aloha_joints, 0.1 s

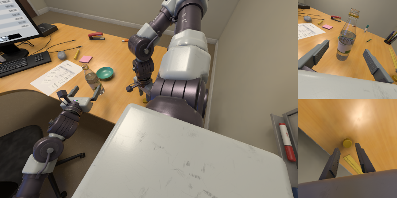R joints -18 111 -15 143 -53 -13 -109, 240 -400 45, 0 0 -100, 93 -37 0, 44. L joints 49 5 -73 92 -12 -22 -129, 509 -285 129, 37 -90 -21, -93 -38 0, 104. Torso joints 620. Camera 80 -68 579, 21 -51 -83, -93 -38 0
[0.853, 0.080, -1.279, 1.609, -0.204, -0.389, -2.249, 1.00, -0.315, 1.932, -0.259, 2.497, -0.927, -0.223, -1.898, 0.43, 0.620]

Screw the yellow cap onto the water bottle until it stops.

[0.853, 0.080, -1.279, 1.610, -0.204, -0.389, -2.249, 1.00, -0.451, 1.863, -0.175, 2.457, -0.938, -0.291, -1.926, 0.43, 0.620]
